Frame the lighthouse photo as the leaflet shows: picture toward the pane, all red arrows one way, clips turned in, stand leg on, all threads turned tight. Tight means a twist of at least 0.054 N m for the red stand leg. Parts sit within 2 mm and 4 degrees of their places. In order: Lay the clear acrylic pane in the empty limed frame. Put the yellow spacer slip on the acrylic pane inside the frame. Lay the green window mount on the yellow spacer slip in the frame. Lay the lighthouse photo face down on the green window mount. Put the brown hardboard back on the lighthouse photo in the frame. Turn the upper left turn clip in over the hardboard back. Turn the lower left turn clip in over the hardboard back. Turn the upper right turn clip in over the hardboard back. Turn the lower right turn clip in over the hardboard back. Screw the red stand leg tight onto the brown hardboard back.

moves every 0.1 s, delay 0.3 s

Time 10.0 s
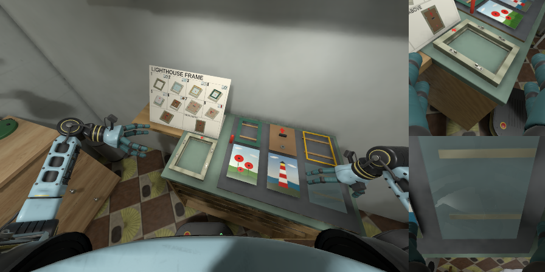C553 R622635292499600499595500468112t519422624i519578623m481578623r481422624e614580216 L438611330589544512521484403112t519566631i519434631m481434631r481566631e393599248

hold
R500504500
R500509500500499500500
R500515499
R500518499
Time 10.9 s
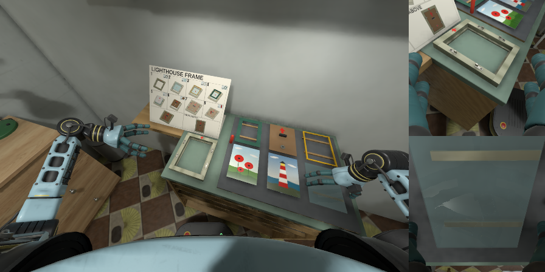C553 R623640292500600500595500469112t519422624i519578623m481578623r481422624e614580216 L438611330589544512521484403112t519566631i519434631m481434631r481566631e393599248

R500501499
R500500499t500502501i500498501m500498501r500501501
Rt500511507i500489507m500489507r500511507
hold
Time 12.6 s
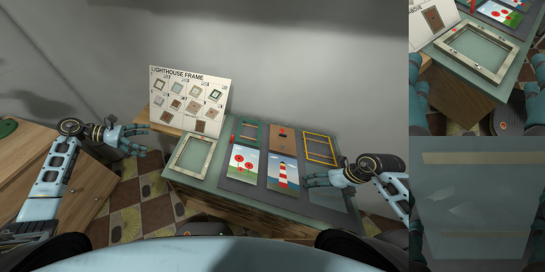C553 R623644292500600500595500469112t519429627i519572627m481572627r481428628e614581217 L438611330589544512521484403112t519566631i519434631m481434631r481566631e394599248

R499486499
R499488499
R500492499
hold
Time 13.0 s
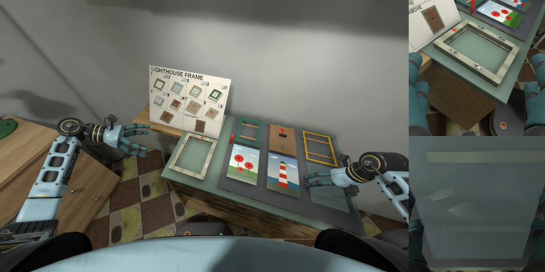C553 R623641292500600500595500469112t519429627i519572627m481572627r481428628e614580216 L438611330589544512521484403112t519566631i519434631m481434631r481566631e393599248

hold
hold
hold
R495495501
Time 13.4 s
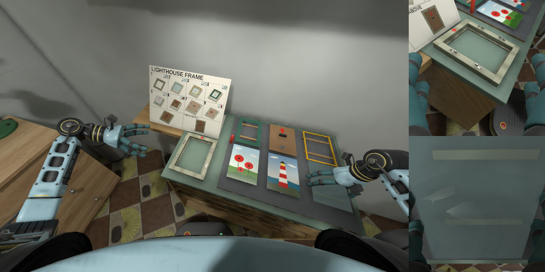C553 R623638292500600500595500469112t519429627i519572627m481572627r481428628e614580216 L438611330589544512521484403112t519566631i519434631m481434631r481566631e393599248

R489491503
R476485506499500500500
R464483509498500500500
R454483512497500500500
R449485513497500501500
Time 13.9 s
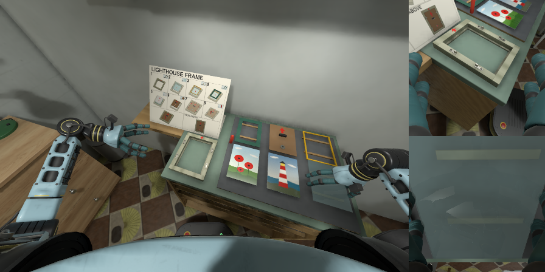C553 R622637293500600500595500469112t519429627i519572627m481572627r481428628e614580217 L438611330589544512521484403112t519566631i519434631m481434631r481566631e393599248

R446487514497500501500t500504502e510493531
R445489514497501502500
R444490515497501502500
R445492514497501502500e508485546
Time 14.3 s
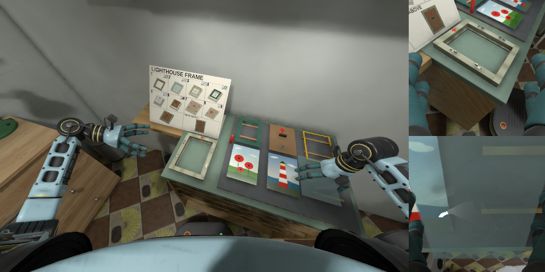C553 R608631297500600497595499469112t519429627i519572627m481572627r481428628e617578222 L438611330589544512521484403112t519566631i519434631m481434631r481566631e393599248

R446493514496501502500e498504546
R446494514496501502500e487521546
R444494515497500502500e481527547
R443495516497500501500e478522549
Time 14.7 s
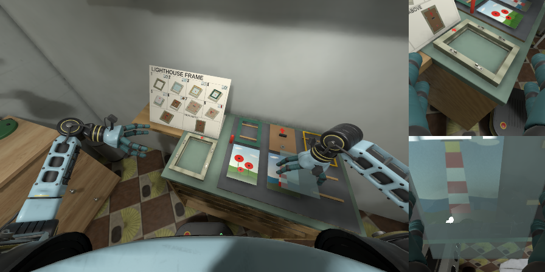C553 R588628302500600493595498469112t519429628i519572627m481572627r481429628e621573237 L438611330589544512521484403112t519566631i519434631m481434631r481566631e393599248

R443496516497500501500e477515550
R443496515497500502500e475509550
R444497515497500502500e474504549
R444497515497500502500e472499548
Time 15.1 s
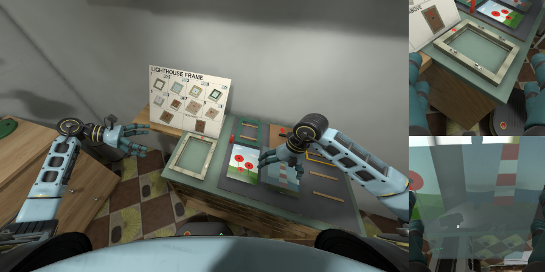C553 R570626307499599488595497468112t519429628i519572627m481572627r481429628e616580253 L438610330589544512521484403112t519566631i519434631m481434631r481566631e393599248

R444498515497500501500r500503501e470494548
R444498515497501501500e467490547
R444499515497501501500e465489544
R444499515497501502500e462488540
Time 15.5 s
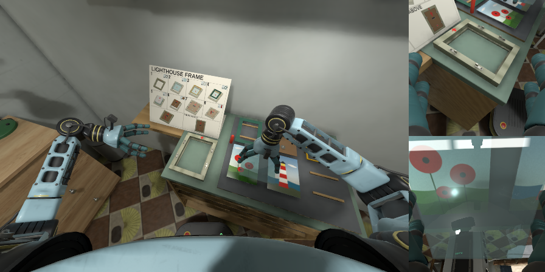C553 R550625313498599484595496468112t519429628i519572627m481572627r481429628e607583270 L438610330589544512521484403112t519566631i519434631m481434631r481566631e394599248

R445500514497500502500e458493535
R445500514497500502500
R445501514498501501500
R444502515498501501500
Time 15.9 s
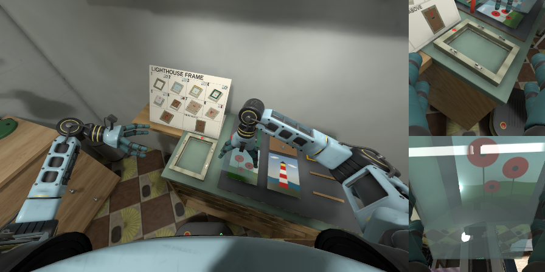C553 R531625318498598479594495467112t519429628i519572627m481572627r481428627e595580285 L438611330589544512521484403112t519566631i519434631m481434631r481566631e394599248

R444503515498501501500
R444504514498500502500
R447505513498500502500
R451506512
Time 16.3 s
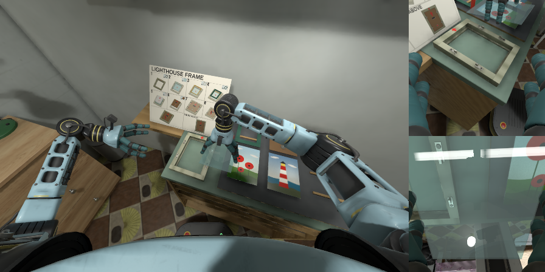C553 R512626323497597475594494467112t519429628i519572627m481572627r481428627e578579295 L438610330589544512521484403112t519566631i519434631m481434631r481566631e394599248

R461506510500501501500
R473505506
R486503503
R495501501501500501500
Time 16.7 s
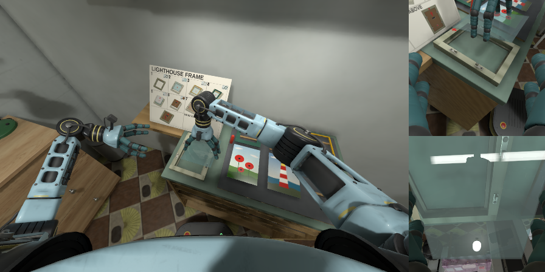C553 R494628328496596471594494467112t519429628i519572627m481572627r481428627e558577300 L438611330589544512521484403112t519566631i519434631m481434631r481566631e394599247

hold
hold
hold
hold
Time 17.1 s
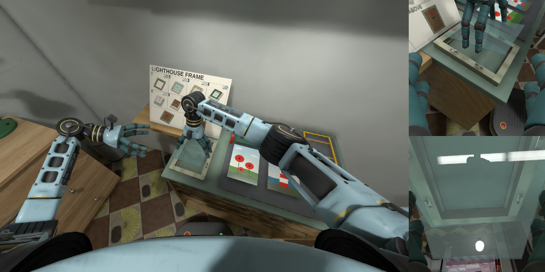C553 R487629330496596471594494466112t519429628i519572627m481572627r481428627e550576300 L438610330589544512521484403112t519566631i519434631m481434631r481566631e394599247

hold
hold
R502500498
hold
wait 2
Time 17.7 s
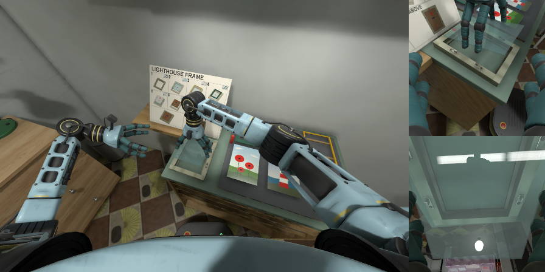C553 R486629331495596472594495466112t519429628i519572627m481572627r481428627e550576300 L438610330589544512521484403112t519566631i519434631m481434631r481566631e394599247

R501504499
R501509499
R501512499501500500500
R501512499
R501509500
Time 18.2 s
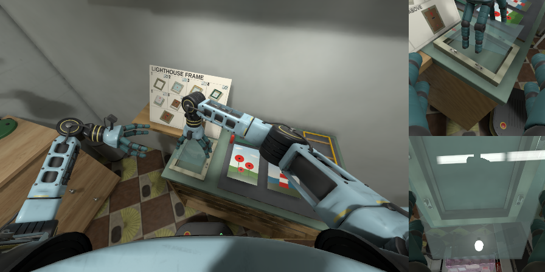C553 R486630330495596472594495466112t519429628i519572627m481572627r481428627e551576300 L438610330589544512521484403112t519566631i519434631m481434631r481566631e394599247

R500507500
R500504502
R500502502
R500501502
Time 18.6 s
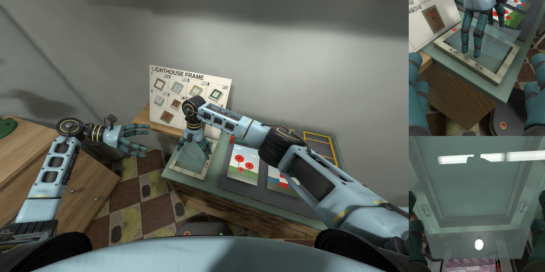C553 R486634331495596472594495466112t519429628i519572627m481572627r481428627e550577299 L438610330589544512521484403112t519566631i519434631m481434631r481566631e394599247

R500502502501500501500
R501504500501500502500
R502506499501500503500
R503507498501500503500
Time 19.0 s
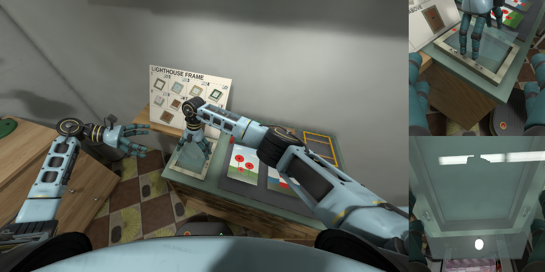C553 R486636332495596472594495466112t519429628i519572627m481572627r481428627e549577299 L438610330589544512521484403112t519566631i519434631m481434631r481566631e394599247

R503507498501500503500t500503501i500497501m500497501
Rt500501500i500499500m500499500r500501500
R502502498501500502500t500499499i500501499m500501499r500499499
Rt500496498i500503498m500503498r500496498
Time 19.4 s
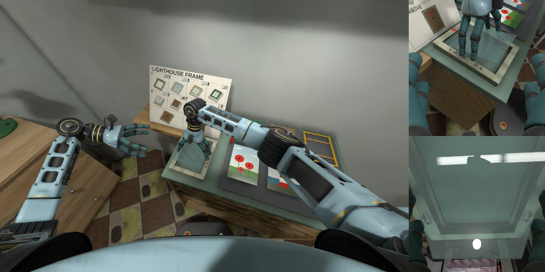C553 R486638332493596473594498466112t519429628i519572627m481572627r481428627e550578299 L438610330589544512521484403112t519566631i519434631m481434631r481566631e394599248

R501500499
Rt500497498m500503498
Rt500498499i500502499r500498499
Rt500498499i500502499m500502499r500498499
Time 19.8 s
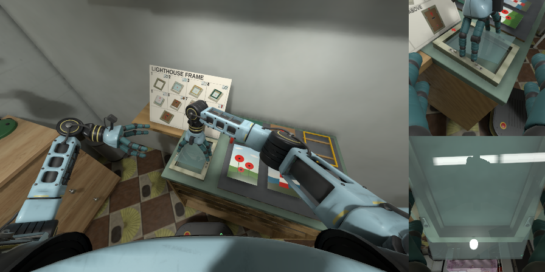C553 R487639332491596474594500466112t519428627i519573626m481573626r481427627e552580298 L438610330589544512521484403112t519566631i519434631m481434631r481566631e394599248

Rt500498499i500502499
Rr500498499
Rm500501500
hold
R502498499t500505503i500495503m500495503r500507504
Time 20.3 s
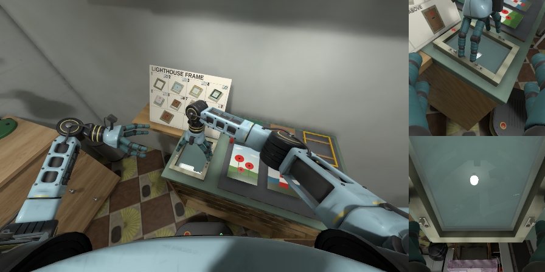C553 R486639332490596474594500466112t519423624i519577624m481577624r481423625e552580298 L438610330589544512521484403112t519566631i519434631m481434631r481566631e394599248

R505494499t500511507i500489507m500488507r500513507
R510488500502500503500t500511506m500488506r500513506
R521480501506500509500t500511504i500489504m500489504r500512503
R535473502510500517500t500512501i500488502m500489502r500510501
R552471502516500527500t500513501i500488501m500486501r500513501e593514472
R565472502521501536500t500512500i500488500m500487500r500513500
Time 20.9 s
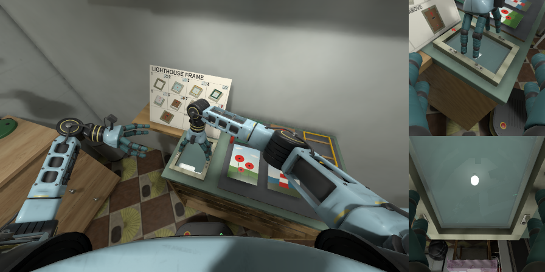C553 R488637332489596476594502466112t519433630i519568630m481568630r481434630e554579298 L438611330589543512521484403112t519566631i519434631m481434631r481566631e394599247

R575476503524501540500t500512500i500489500m500488500r500512500
R579480503525502540500t500511500i500489500m500488500r500511500
R581484504524502536500t500511500i500489500m500488500r500512500
R581488506521503530500t500512500i500489500m500488500r500512500
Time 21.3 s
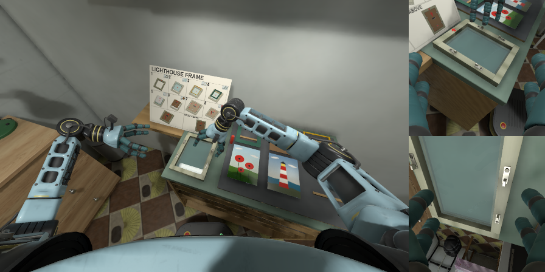C553 R505627333457590495587540470089t519448631i519554631m481553631r481448631e583584290 L438611330589543512521484403112t519566631i519434631m481434631r481566631e394599247

R582491508515504519500t500511500i500489500m500488500r500512500
R582493509510505509500t500512500i500489500m500488500r500512500
R581495509506505503500t500512500i500489500m500488500r500512500
R580497508504504501500t500512500i500488500m500488500r500512500
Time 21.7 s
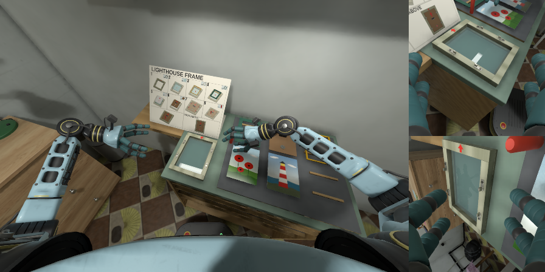C553 R531621335425564518562577485063t519462631i519542631m481540631r481461631e611581264 L438611330589544512521484403112t519566631i519434631m481434631r481566631e393599248

R580499508503504499500t500506500i500488500m500489500r500511500
R581501507502504497500t500505500i500493500m500494500r500506500
R580502507498503488500i500494500m500496500r500504500
R579504507493503479500t500504499i500496499m500496499r500504499
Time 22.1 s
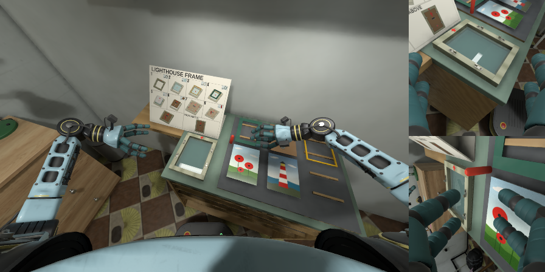C553 R559620339423558526557581487036t519477631i519529632m481526631r481474631e619573252 L438611330589544512521484403112t519566631i519434631m481434631r481566631e394599248

R577506508488503468500t500501500m500498500r500501500
R576509509484503461500
R574513509482503457500i500499500
R572516509482502456500
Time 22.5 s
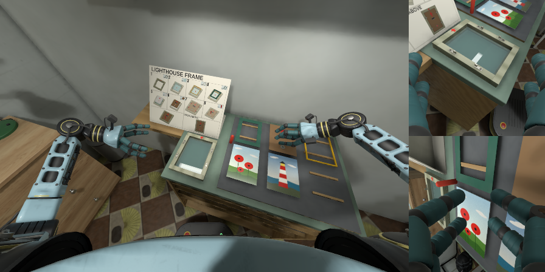C553 R586621341434570527569571483025t519481631i519522631m481520631r481480631e621568251 L438611330589544512521484403112t519566631i519434631m481434631r481566631e393599248

R564519508484502460500
R554521506487501468500
R538519504491501479500
R525515501495500487500
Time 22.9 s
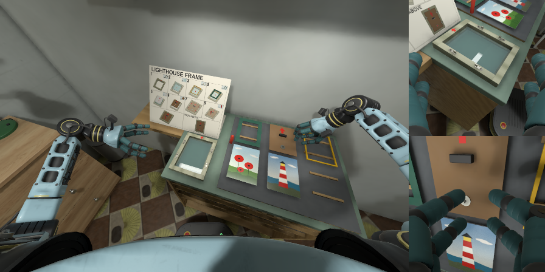C553 R613627344475596510592527471024t519480631i519520631m481520631r481480631e618568260 L438611330589544512521484403112t519566631i519434631m481434631r481566631e393599248

R513509500
hold
hold
hold
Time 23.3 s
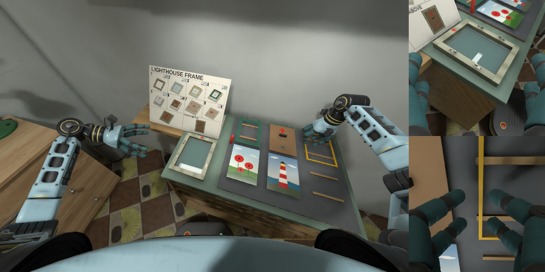C553 R626633345498600500595502469024t519480631i519520631m481520631r481480631e613570270 L438611330589544512521484403112t519566631i519434631m481434631r481566631e393599247

hold
hold
hold
R498499499
hold
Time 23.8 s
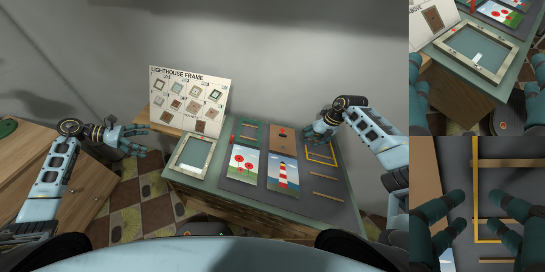C553 R627634345500600500595500469024t519480631i519520631m481520631r481480631e613570270 L438611330589544512521484403112t519566631i519434631m481434631r481566631e393599248

hold
hold
R500505498
R500511498
R499516498
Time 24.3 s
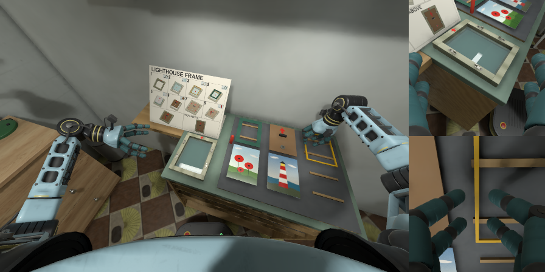C553 R627634345500600500595500469024t519480631i519520631m481520631r481480631e613570270 L438611330589544512521484403112t519566631i519434631m481434631r481566631e393599248

R499517499501501500500
R499516499
R500513499
R500508498
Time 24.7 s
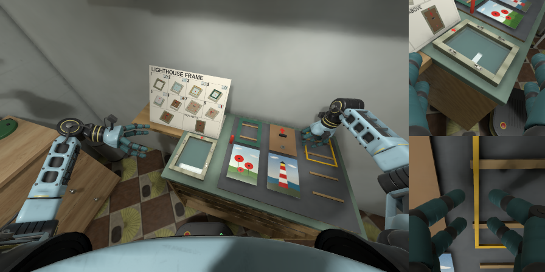C553 R627638345500600500595500469024t519480631i519520631m481520631r481480631e612571271 L438611330589544512521484403112t519566631i519434631m481434631r481566631e393599248

hold
hold
R499499499t500506500i500495500m500495500r500506500
hold
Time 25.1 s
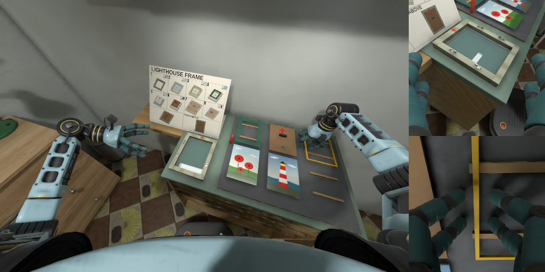C553 R627642345500600500595500468024t519480631i519520631m481520631r481480631e611573271 L438611330589544512521484403112t519566631i519434631m481434631r481566631e393599248

Rt500506500i500495500m500495500
Rt500506500i500495500m500495500r500506500
Rt500506500i500495500m500495500r500506500
Rt500506500i500495500m500495500r500506500
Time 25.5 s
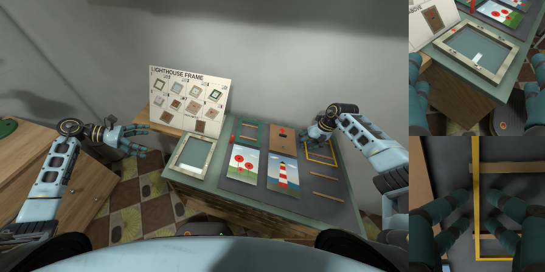C553 R627643345500600500595500468015t519485631i519517631m481516631r481484631e611573271 L438611330589544512521484403112t519566631i519434631m481434631r481566631e393599248

Rt500506500i500495500m500495500r500506500
Rt500503500i500495500m500494500r500506500
Rt500504498i500495498m500495498r500505498
Rt500509495i500487493m500487493r500513493
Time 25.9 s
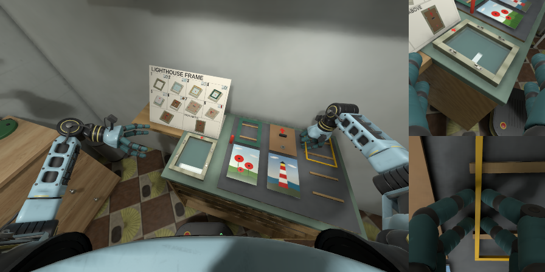C553 R627642345500600500595500468004t519492632i519512631m481511631r481490631e611573271 L438611330589544512521484403112t519566631i519434631m481434631r481566631e393599248

Rt500514492i500479489m500479488r500520488
Rt500515492i500478488m500478487r500522487
Rr500521488
Rt500513493
Rm500479488
hold
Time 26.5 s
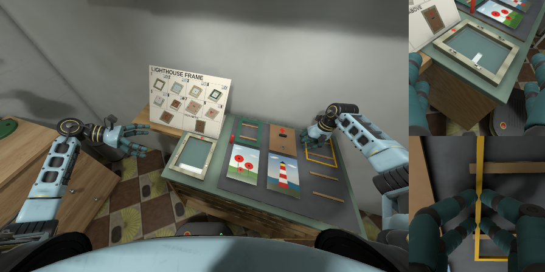C553 R627643345500600500595500468000t519494631i519510631m481509631r481493631e611573271 L438611330589544512521484403112t519566631i519434631m481434631r481566631e393599248

hold
R497494499
R492488499
R482477498
R471469497500500501500
R458465496
R448466496500500502500
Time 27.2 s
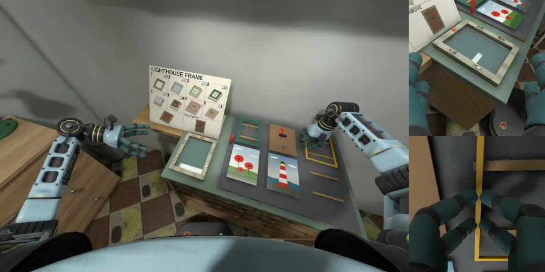C553 R625640345500600500595500468000t519494630i519510631m481509631r481493631e612573270 L438611330589544512521484403112t519566631i519434631m481434631r481566631e393599248

R441471496501500502500
R438475496
R436479496501500502500
R435482496500500503500
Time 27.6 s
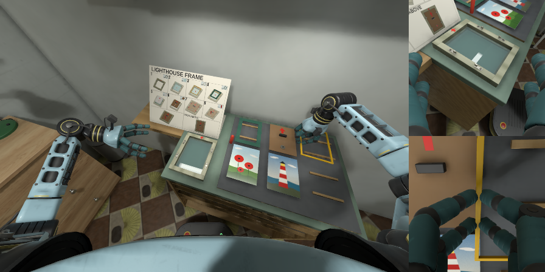C553 R610629344499600501595501468000t519494630i519510631m481509631r481493631e614570267 L438611330589544512521484403112t519566631i519434631m481434631r481566631e393599248

R434485496501500503500
R434487496
R434489495501501502500
R434491495
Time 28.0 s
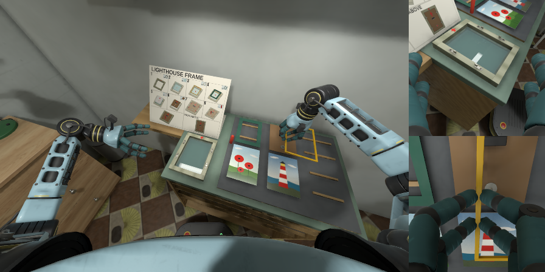C553 R589622343498600503595503468000t519494630i519510631m481509631r481493631e614570268 L438611330589544512521484403112t519566631i519434631m481434631r481566631e393599248

R434493495501500503500
R434495496501500503500
R434496496
R433497496501500502500
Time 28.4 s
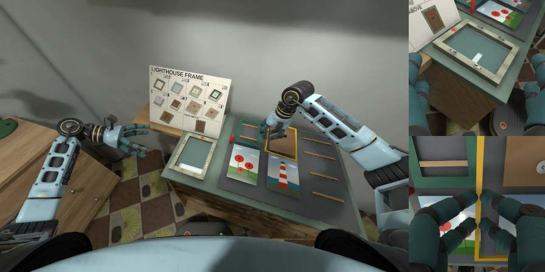C553 R566618342496600504594505467000t519494630i519510631m481509631r481493631e609573275 L438611330589544512521484403112t519566631i519434631m481434631r481566631e394599248

R434498496501500502500
R434500495502500502500e461513522
R434501495502500503500
R434503495
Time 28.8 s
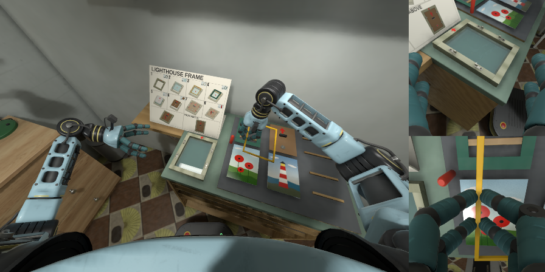C553 R542617341494600505594507467000t519494630i519510631m481509631r481493631e599577283 L438611330589544512521484403112t519566631i519434631m481434631r481566631e394599248

R435504495501501502500
R435506495501501502500t500512494i500478488
R435508496502500502500
R435510496502500502500
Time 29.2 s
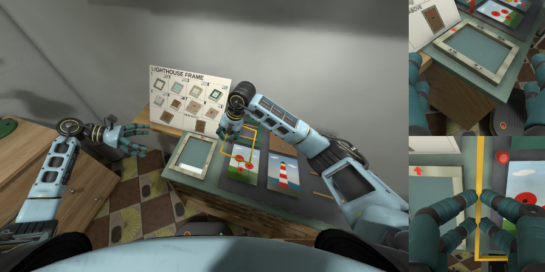C553 R519618340492599506594510467000t519494630i519510631m481509631r481493631e585581291 L438611330589544512521484403112t519566631i519434631m481434631r481566631e394599248

R436512496502500502500
R438516495502500502500e449503502
R443519496
R451521496501500502500
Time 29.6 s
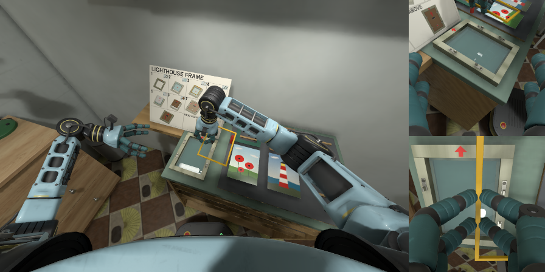C553 R496621339490599507594512467000t519494630i519510631m481509631r481493631e568582296 L438611330589544512521484403112t519566631i519434631m481434631r481566631e394599248

R464518497
R477515498
hold
R497504499
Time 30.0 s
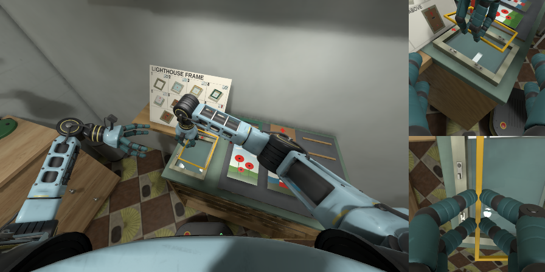C553 R477628338489599508594513467000t519494630i519510631m481509631r481493631e551582297 L438611330589544512521484403112t519566631i519434631m481434631r481566631e394599248

R501501499501500501500
hold
hold
R501505500
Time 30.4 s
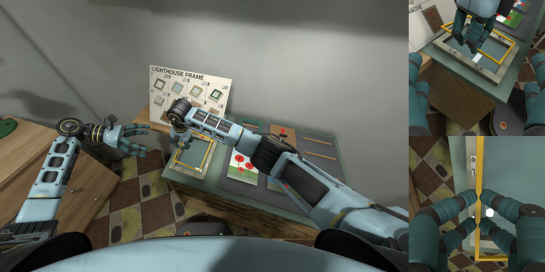C553 R472631338488599508593514467000t519494630i519510631m481509631r481493631e545582296 L438610330589544512521484403112t519566631i519434631m481434631r481566631e394599248

R501510500500499500500
R501513499500498499500
R501513499
R501510498
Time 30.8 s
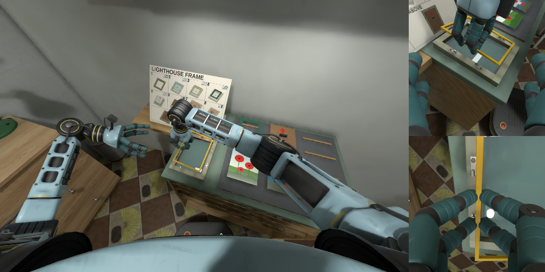C553 R472632338488599509593514467000t519494630i519510631m481509631r481493631e545582296 L438611330589544512521484403112t519566631i519434631m481434631r481566631e394599248

R502507498
R502503496
R503501496
R503503496
